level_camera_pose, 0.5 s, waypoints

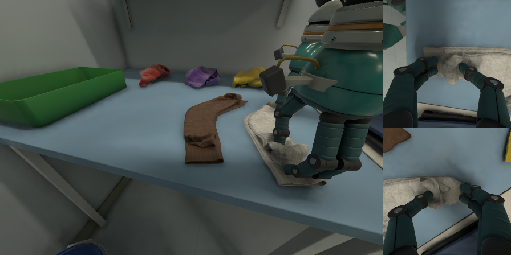R 275 156 342, 0 100 1, 84 0 54, 49, tips 0 -36 145, 12 31 147, -12 30 147. L 159 155 144, 1 100 1, 4 -1 100, 38, tips 0 30 145, 12 -25 146, -12 -25 146. Base. Head -20 35. Camera 175, 0 58 81, 100 0 0
R569539336500600501584500554049t500500500i500500500m500500500 L540539286501600501504499600038t500500500i500500500m500500500 B500500500 E500500

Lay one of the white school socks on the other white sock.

R570539336500600501584499554044t500505501m500501500 L540538285501600501504499600042t500500501i500495501m500495501
